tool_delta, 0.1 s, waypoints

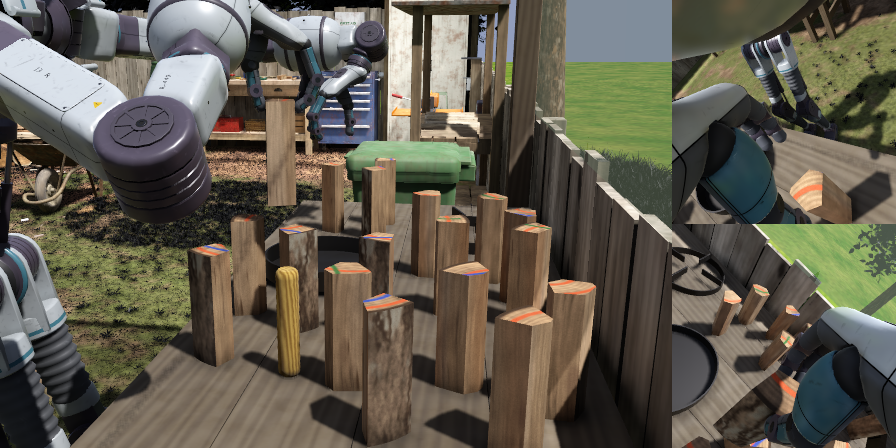R -96 101 1196, -1 100 -1, 99 2 17, 44, tips 21 25 153, 30 89 154, 6 89 154. L -10 228 1789, 0 100 0, 77 0 63, 91, tips 22 -2 153, 30 -113 154, 6 -114 154. Base. Camera 1344, 0 26 97, 100 1 0

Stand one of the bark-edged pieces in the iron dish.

R527504500499500507485t505535490i500478494m500489496 L500499499500500500501t500500500m500500500 B500500500
